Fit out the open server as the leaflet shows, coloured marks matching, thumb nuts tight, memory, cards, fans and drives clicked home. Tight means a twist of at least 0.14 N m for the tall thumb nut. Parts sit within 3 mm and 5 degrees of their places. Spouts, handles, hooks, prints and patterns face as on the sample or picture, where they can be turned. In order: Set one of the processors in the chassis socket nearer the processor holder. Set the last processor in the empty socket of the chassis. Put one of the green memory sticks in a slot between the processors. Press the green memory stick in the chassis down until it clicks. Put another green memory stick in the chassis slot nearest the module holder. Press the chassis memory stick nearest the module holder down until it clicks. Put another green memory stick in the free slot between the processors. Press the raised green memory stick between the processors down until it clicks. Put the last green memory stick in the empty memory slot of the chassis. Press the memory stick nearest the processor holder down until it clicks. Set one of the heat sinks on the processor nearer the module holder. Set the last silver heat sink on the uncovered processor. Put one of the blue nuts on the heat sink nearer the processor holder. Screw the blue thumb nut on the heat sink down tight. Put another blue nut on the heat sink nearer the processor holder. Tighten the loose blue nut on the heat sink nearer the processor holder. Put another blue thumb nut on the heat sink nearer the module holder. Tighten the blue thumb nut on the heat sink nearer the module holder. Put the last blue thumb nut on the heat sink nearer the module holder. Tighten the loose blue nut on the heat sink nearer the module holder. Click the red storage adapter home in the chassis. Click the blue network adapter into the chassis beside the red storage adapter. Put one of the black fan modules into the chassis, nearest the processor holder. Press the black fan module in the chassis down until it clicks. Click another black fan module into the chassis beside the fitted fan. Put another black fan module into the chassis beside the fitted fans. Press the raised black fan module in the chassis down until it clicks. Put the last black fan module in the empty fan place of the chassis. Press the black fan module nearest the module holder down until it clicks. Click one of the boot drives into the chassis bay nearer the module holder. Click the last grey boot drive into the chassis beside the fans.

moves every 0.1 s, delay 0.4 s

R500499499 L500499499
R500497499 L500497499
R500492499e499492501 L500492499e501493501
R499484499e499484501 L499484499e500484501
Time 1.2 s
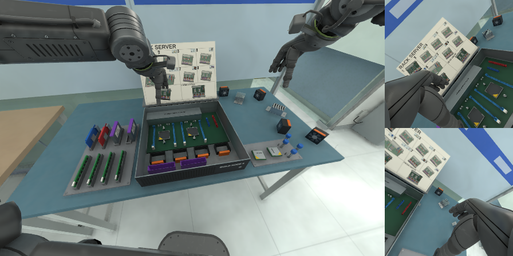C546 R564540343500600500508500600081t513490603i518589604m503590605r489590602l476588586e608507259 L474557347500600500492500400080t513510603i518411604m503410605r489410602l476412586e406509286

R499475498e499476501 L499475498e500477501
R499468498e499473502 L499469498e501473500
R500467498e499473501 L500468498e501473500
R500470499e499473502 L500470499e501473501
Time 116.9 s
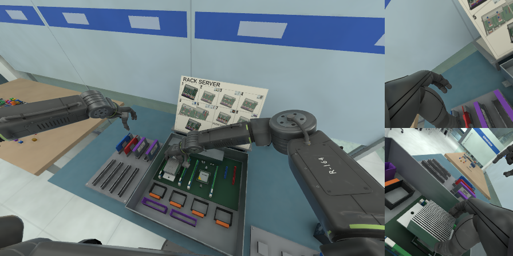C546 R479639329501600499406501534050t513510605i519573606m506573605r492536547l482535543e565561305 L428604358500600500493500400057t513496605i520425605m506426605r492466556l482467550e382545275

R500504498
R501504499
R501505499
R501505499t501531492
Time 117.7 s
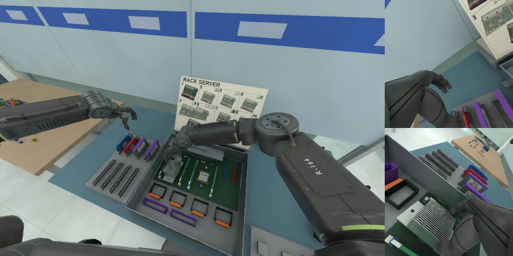C546 R478643328516597484409521535050t513510605i519573606m506573605r492536547l482535543e557564305 L428604358500600500493500400057t513496605i520425605m506426605r492466556l482467550e382545275

hold
hold
hold
hold
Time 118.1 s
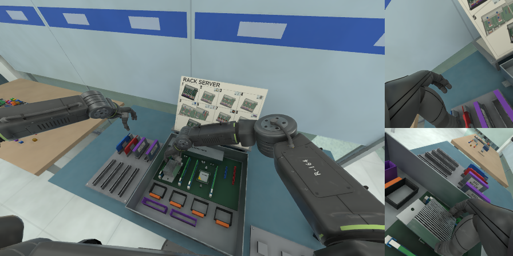C546 R478644329516597484409521535050t512510605i519573605m505573605r492536547l482535543e556565305 L428604358500600501493501400057t513496605i520425605m506426605r492466556l482467550e382545275

R501497499
R501496499
R501496499
hold
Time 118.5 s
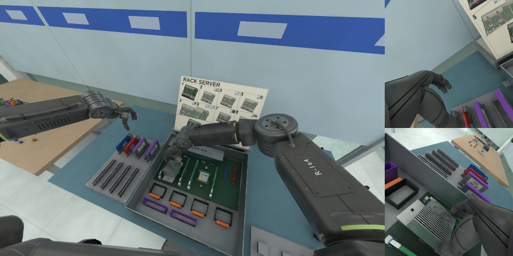C546 R478643328516597484409521535050t512510605i519573605m505573605r492536547l482535543e557565305 L428604358500600500493500400057t513496605i520425605m506426605r492466556l482467550e382545275

hold
Rt504530492i500484498
hold
hold
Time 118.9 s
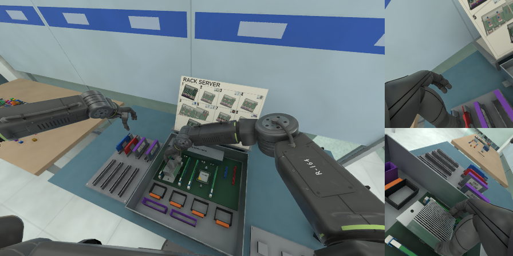C546 R478643328516597484409521535050t512510605i519573606m506573605r492536547l482535543e557564305 L428604358500600500493500400057t513496605i520425605m506426605r492466556l482467550e382545275

R501498498506499498500
R500498498512498497500
R500500498511498498500
R500502498
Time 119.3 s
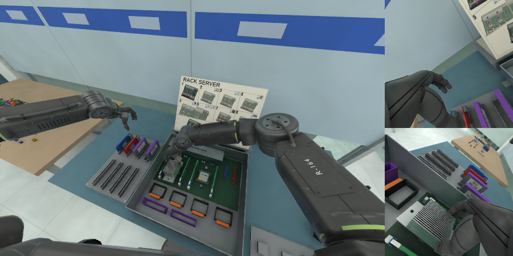C546 R478642328516597484409521535050t513510604i520573605m506573605r492536547l482535543e557564305 L428604358500600500493500400057t513496605i520425605m506426605r492466556l482467550e382545275

R501505498
R501506498501500500500
R501507499
R501498499500500500500
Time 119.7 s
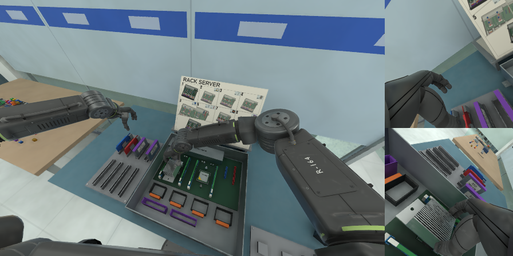C546 R478643329519598494408520535050t513510604i521573605m506573605r492536547l482535543e556561306 L428604358500600500493500400057t513496605i520425605m506426605r492466556l482467550e382545275

R501498498
hold
hold
hold
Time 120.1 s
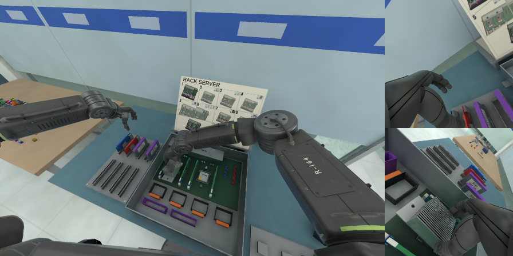C546 R478644329518598495408519535050t513510604i520573605m506573606r492536547l482535543e556562306 L428604358500600500493500400057t513496605i520425605m506426605r492466556l482467550e382545275

hold
R501497498
R501496498
R501496498
R501497499
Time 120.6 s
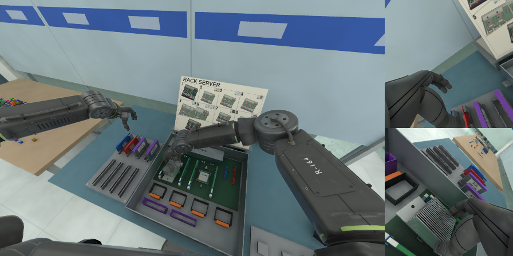C546 R478643329519598495408519535050t513510604i520573605m506573606r492536547l482535543e556562306 L428604358500600500493500400057t513496605i520425605m506426605r492466556l482467550e382545275

hold
hold
hold
R501499498502499499500
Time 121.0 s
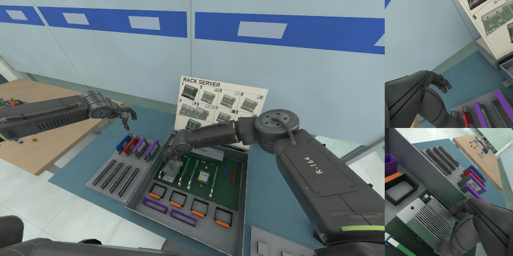C546 R478643328519598495408519535050t513510604i520573605m506573606r492536547l482535543e556561306 L428604358500600500493500400057t513496605i520425605m506426605r492466556l482467550e382545275

R501500498507497497500e497503500
R501501498512496496500
R501503498511497496500e499507499
R501504498506498498500
